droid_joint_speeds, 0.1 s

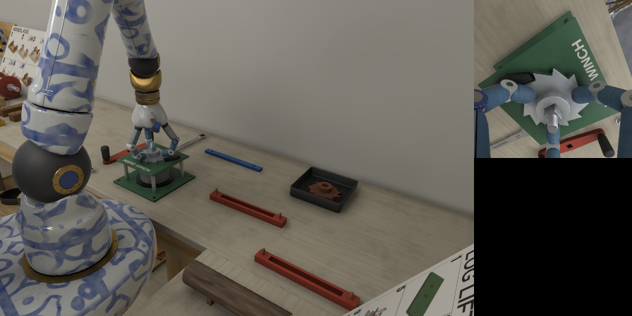R joints -4 18 35 123 -16 43 -80, 363 206 80, 1 0 -100, -62 79 -1, 48, tips 0 -32 133, 28 16 132, -28 16 132. Torso joints 534. Base. Camera -86 -556 517, 63 63 -46, 71 -70 3

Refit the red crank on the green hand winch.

[0.05, -0.09, 0.05, -0.04, 0.09, 0.11, -0.07, 0.66, 0.000, 0.000, 0.000, 0.000, 0.000, 0.000, 0.000, 0.000, 0.000, 0.000, 0.000, 0.000, 0.00]
